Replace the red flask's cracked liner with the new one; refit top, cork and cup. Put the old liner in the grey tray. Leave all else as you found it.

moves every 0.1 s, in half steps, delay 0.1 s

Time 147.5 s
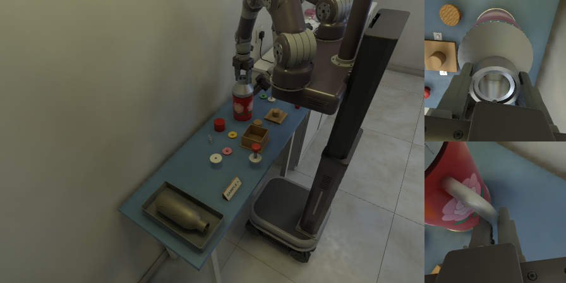C545 R537723560431571487484502599011e574613572 L525686541500600499432501573054e536573502

L499500498501610502500
L499500498501608502500
L499500498503608501500
L499500498503610501500
L499500498503610501500
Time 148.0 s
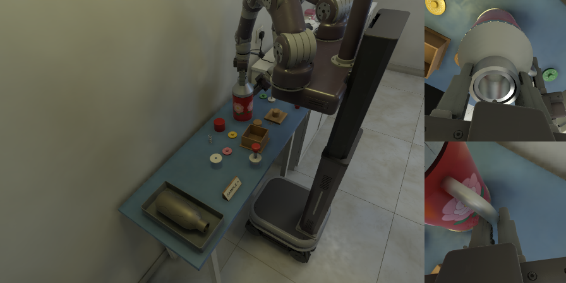C545 R537723560431571487484502599011e574613572 L525686541500600499529501596054e536573502

L500500500503610501500
L500500500503608501500
L500500500503608501500
L500500500503608501500
L500500500503610501500
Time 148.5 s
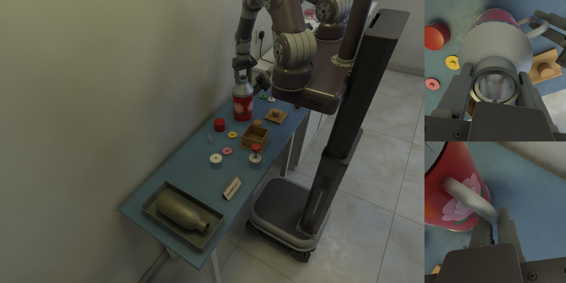C545 R537723560431571487484502599011e574613572 L525686541500600499597500523054e536573502

L502500499503610501500
L502500499503608501500
L502500499502608499500
L502500499502606499500
L502500499503600501500
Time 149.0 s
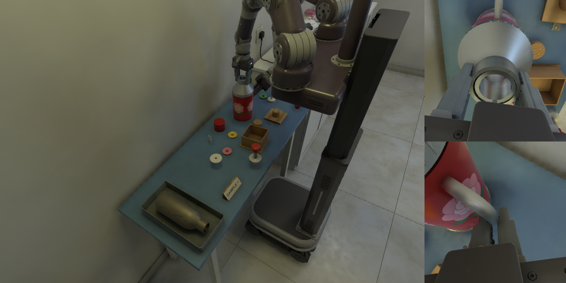C545 R537723560431571487484502599011e575613572 L525687541500600499569499428054e536573502

L502500499502580499500
L502500499502554499500
L504500498502528499500
hold
hold
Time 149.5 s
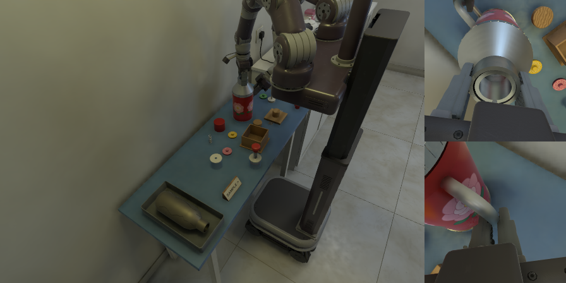C545 R537723560431571487484502599011e575613572 L525687541500600499513499401054e536573503

L501500497502500499516
hold
hold
L501498497
L501498497500496500500
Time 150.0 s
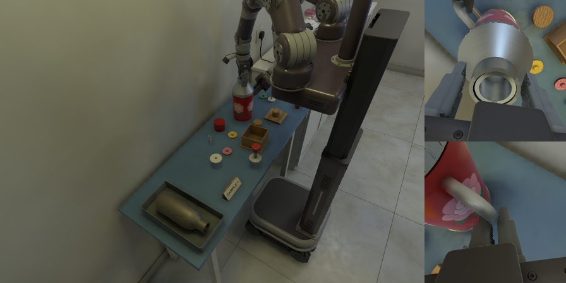C545 R537723560431571487484502599011e574613572 L525687541500600500512500401070e536573502

L501498497500474500500
L501498497500448500500
L501498497500424500500
L501498497500404500500
L501498497502394499500
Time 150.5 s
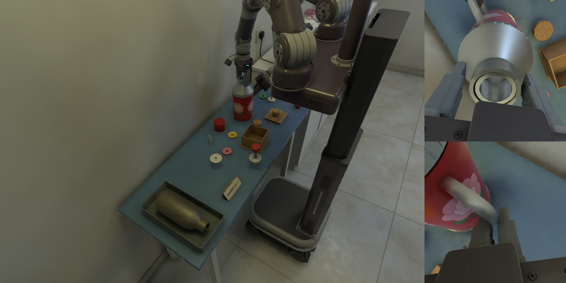C545 R537723560431571487484502599011e574613572 L525687541500600499546499411070e536573503

L501498497502392499500
L498498496500392500500
L498498496500390500500
L501498497502390499500
L501498497501390497500
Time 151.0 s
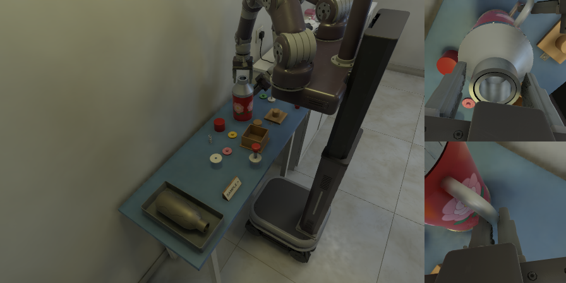C545 R537723560431571487484502599011e574613572 L525687541500600500600500494070e536573503

L501498497499392498500
L501498497500392500500
L501498497500390500500
L500498496502390499500
L500498496502392499500
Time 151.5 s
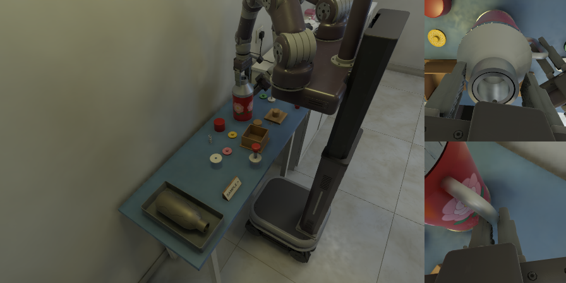C545 R537723560431571487484502599011e574613572 L525687541500600500556500583070e536573503

L500498496499392498500
L501498497499390498500
L499498498502390499500
L501498497502390499500
L501498497500392500500
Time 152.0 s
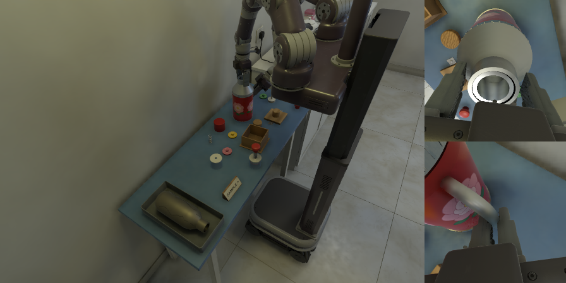C545 R537723560431571487484502599011e574613572 L525687541500600500456500590070e536573503

L501498497500394500500
L499498498500400500500
L499498498500422500500
L501498497500446500500
L501498497500470500500
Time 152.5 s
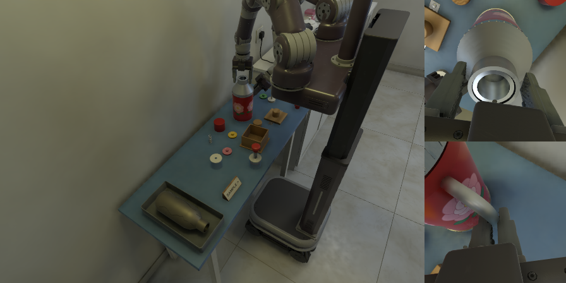C545 R537723560431571487484502599011e574613572 L524687541500600499402500519070e536573503

hold
L500498496
hold
L501498497502502499460
L501498497502500499460
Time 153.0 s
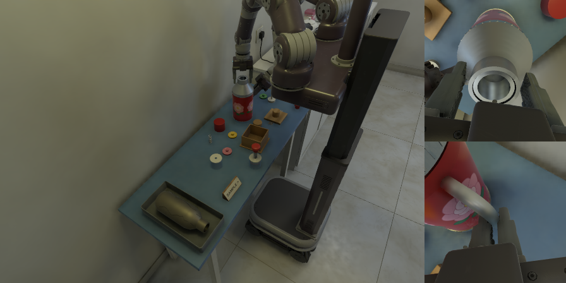C545 R537723560431571487484502599011e574613572 L525687541500600499400500506070e536573503

L500500496501500502460
L499500498500500500490
L499500498500504500490
L500500496500522500490
L500500496501546502500
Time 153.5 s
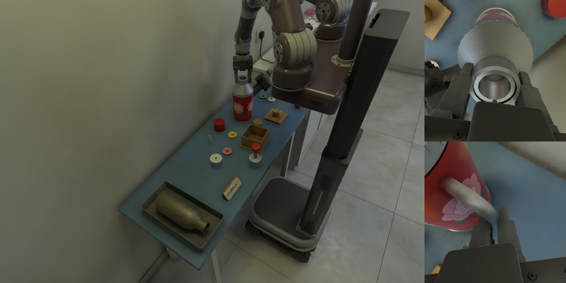C545 R537723560431571487484502599011e574613572 L525687541500600500400500507054e536572503

L499500498501570502500
L499500498501588502500
L498500496501596502500
L498500496501600502500
L499500498501602502500
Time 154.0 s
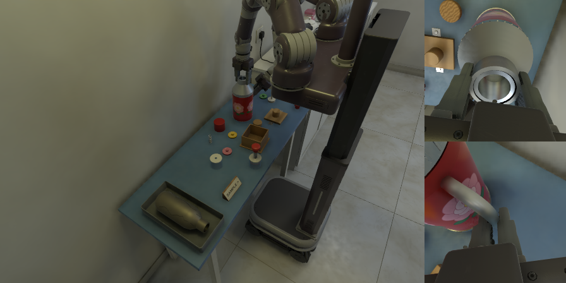C545 R537723560431571487484502599011e574613572 L525687541501600500427500568053e536572503

L499500498501602502500
L497500499501602502500
L497500499501602502500
L497500499502600504500
L499500498504600503500
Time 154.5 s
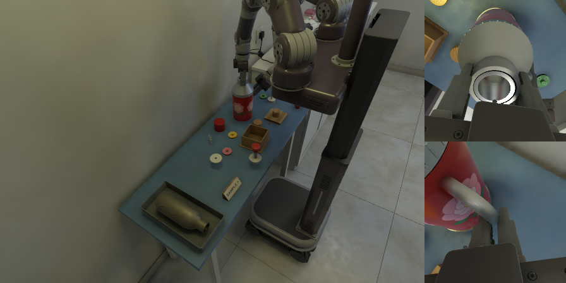C545 R537723560431571487484502599011e574613572 L525687541501600499514501599053e536573503

L500500500503602501500
L498500501503602501500
L500500500503602501500
L500500500503602501500
L500500500503600501500
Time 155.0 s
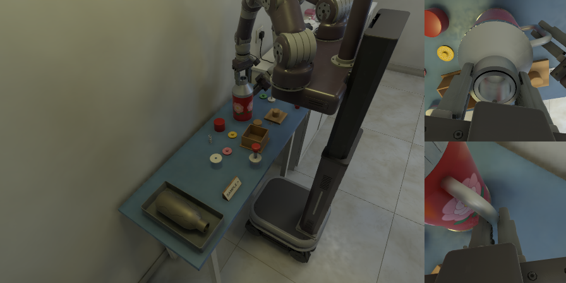C545 R537723560431571487484502599011e574613572 L525687541500600499590500544053e536573504

L500500500503600501500
L500500500503596501500
L500500500503590501500
L500500500503572501500
L502498499502550499500
